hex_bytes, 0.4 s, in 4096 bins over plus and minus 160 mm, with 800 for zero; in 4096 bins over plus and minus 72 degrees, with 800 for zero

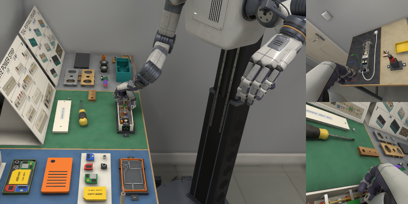R -46 813 1384, -1 100 1, -83 -1 56, 21, tips 16 20 106, 17 69 108, 7 44 74, -10 40 66, -22 39 59. L 284 380 771, 0 100 0, 78 0 62, 96, tips 15 12 123, 21 -106 124, 4 -106 125, -13 -107 122, -28 -104 102. Base. Camera 846, 5 49 87, 100 -10 0

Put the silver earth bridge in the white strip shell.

7FE80266B800800800D4580E851802800800800800800800800800800800800800800800800800800800000800800800800800800800800800800800800800800800800800800
